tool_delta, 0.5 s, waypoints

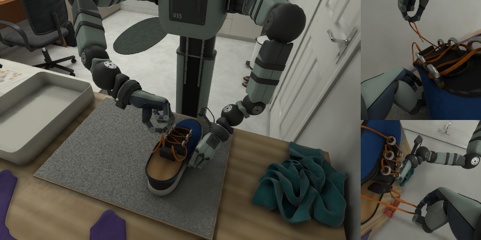R -28 381 334, 30 51 -81, 95 -15 26, 0, tips 15 32 91, 16 43 92, 5 37 54, -8 35 48. L 45 546 358, -52 82 -22, 32 42 85, 7, tips 14 -25 91, 15 -54 92, 5 -36 62, -8 -34 55. Base. Camera 582, 2 71 71, 100 -3 0

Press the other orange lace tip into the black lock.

R500504499501491482500t500506497i501494497m500500500r500500500 L491468454509485500499t500499500i501500500m500500500r500500500 B500500500
